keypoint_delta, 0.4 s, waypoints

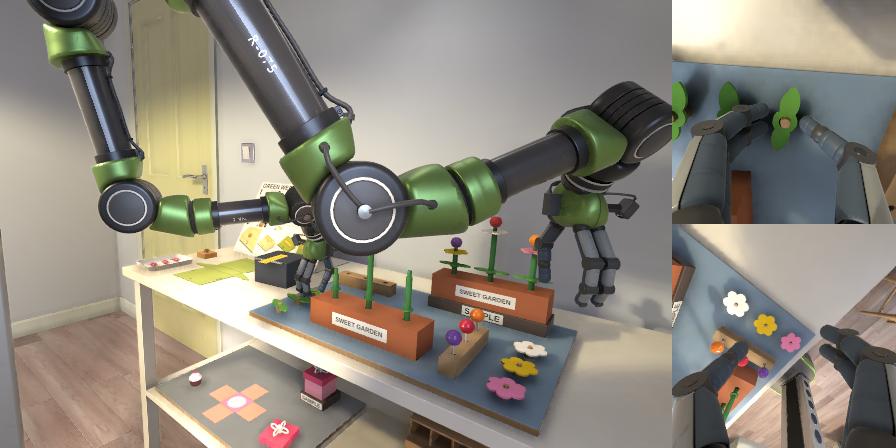R 344 168 537, 0 100 0, 9 0 -100, 79, tips 0 -49 146, 12 47 147, -12 47 147. L -45 321 916, -8 99 7, 64 0 77, 34, tips 0 26 145, 12 -25 147, -12 -25 147. Camera 1114, 0 16 99, 100 -3 0

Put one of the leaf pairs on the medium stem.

R500500500500500504500500496t500500500i500500500m500500500 L506497494503502492508501499t500500500i500500500m500500500
